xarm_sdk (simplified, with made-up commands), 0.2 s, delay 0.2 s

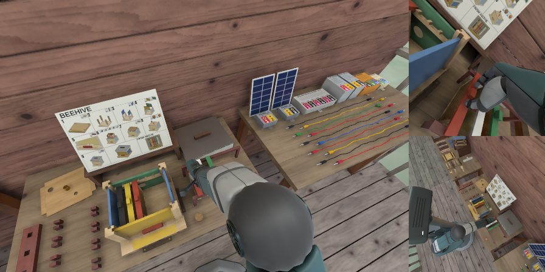R 39 579 131, 1 1 -100, -3 100 1, 23, tips 15 20 124, 15 74 126, 6 43 74. Base. Head 70 53. Camera -34 243 873, 21 57 -80, 94 -35 0
arm.set_servo_cartesian([38.7, 578.7, 131.2, 179.5, 0.7, -178.4])
arm.set_gripper_position(207)
arm.move_thumb(15.2, 19.9, 124.4)
arm.move_index(15.4, 73.5, 125.8)
arm.move_middle(5.9, 43.0, 73.6)
base.move(0.0, 0.0, 0.0)
head.move(69.7, 52.6)

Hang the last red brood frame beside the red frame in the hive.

arm.set_servo_cartesian([39.0, 578.2, 132.4, 180.2, 1.0, -177.9])
arm.set_gripper_position(97)
arm.move_thumb(15.3, 27.4, 124.4)
arm.move_index(15.5, 62.2, 125.9)
arm.move_middle(5.8, 42.7, 72.9)
base.move(0.1, 0.0, 0.0)
